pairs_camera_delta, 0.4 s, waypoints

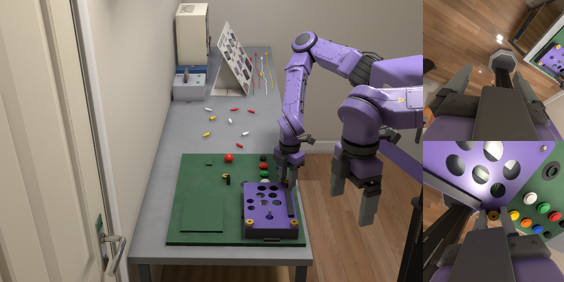R 254 135 1604, 2 87 49, -66 -36 66, 32. L 281 127 966, 2 87 49, -32 -46 83, 94. Base. Camera 982, -2 -87 -49

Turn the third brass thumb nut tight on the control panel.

R: position x=+0 y=+0 z=+0 rotation rx=+0.7 ry=+27.3 rz=+15.3 grip=-32 | L: position x=+0 y=+0 z=+0 | base forward=+0 left=+0 turn_left=+0.0
